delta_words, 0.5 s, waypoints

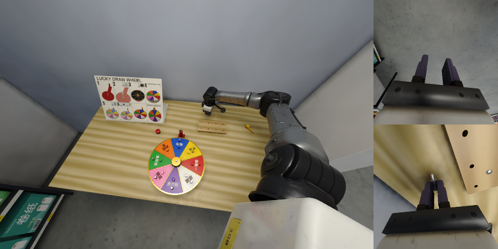R 154 700 566, 5 100 3, -43 5 -90, 12. L -351 550 -232, 0 100 0, 100 0 -6, 34. Base. Head -56 57. Camera 738, 0 83 55, 100 0 0

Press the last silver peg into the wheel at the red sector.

R left 10 up 60 near 80 tipaway 13 ccw 40 tipleft 12 close 12 L away 1 B500501500 E501500
